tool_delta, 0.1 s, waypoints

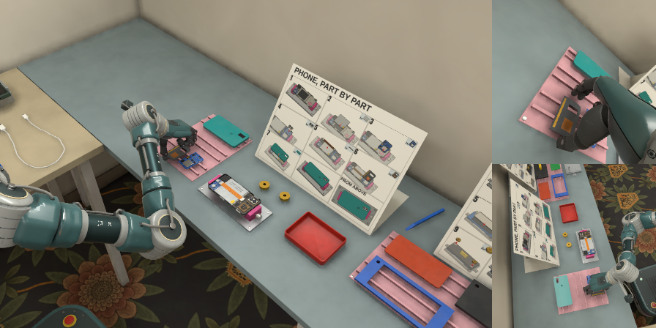R -203 953 1018, 2 100 2, 71 -3 70, 80, tips 15 -1 124, 24 94 126, 6 94 126, -10 41 63, -22 40 57. Base. Camera 1798, 0 71 71, 100 0 0

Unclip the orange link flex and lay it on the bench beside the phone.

R500501475501500500501t500500500i500500500m500500500r500500502l500500502
